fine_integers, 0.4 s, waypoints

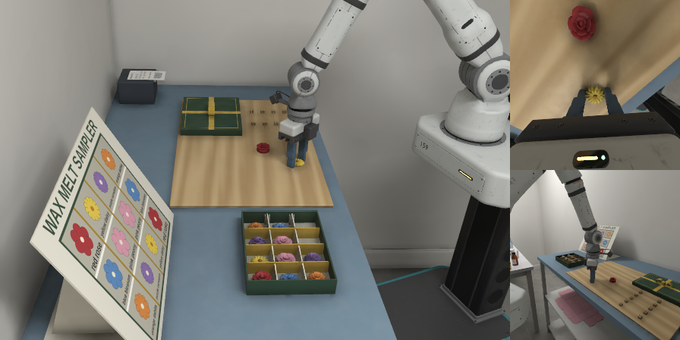R 494 -146 20, -1 0 -100, -90 -44 0, 36. Base. Camera 1108 925 721, -36 -78 -51, -92 40 4
49372,-14645,2012,26607,-16690,-87,3565,0,0,0

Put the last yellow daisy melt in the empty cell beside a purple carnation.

49452,-14462,3412,26562,-16666,-171,3245,-6,-2,0
